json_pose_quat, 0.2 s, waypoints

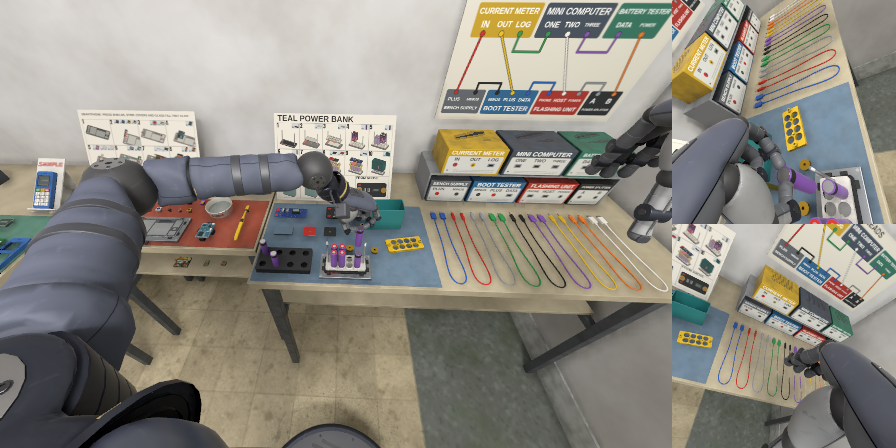R 444 -192 440, 0 0 -100, 100 0 0, 96, tips 15 -12 123, 21 106 124, 4 106 125, -13 107 122, -28 104 102. L 562 124 146, 0 0 -100, -66 75 0, 5, tips 18 -32 106, 18 -60 108, 7 -45 63, -10 -42 56, -22 -42 51. Base. Camera 126 28 620, 66 24 -71, 34 -94 0
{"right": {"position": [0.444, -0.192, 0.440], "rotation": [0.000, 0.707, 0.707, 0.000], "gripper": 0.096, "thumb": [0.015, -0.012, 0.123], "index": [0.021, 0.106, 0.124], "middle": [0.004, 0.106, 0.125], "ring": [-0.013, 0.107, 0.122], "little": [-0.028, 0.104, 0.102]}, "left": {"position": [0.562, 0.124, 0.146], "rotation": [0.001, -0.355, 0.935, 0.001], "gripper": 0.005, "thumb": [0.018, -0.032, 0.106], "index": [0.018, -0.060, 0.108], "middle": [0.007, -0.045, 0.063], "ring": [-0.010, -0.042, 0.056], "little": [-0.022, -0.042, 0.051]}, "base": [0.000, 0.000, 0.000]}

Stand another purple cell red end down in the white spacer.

{"right": {"position": [0.445, -0.193, 0.440]}, "left": {"position": [0.563, 0.124, 0.144], "rotation": [-0.001, -0.355, 0.935, -0.001], "gripper": 0.000, "thumb": [0.019, -0.042, 0.102], "index": [0.020, -0.050, 0.102], "middle": [0.007, -0.045, 0.062]}}
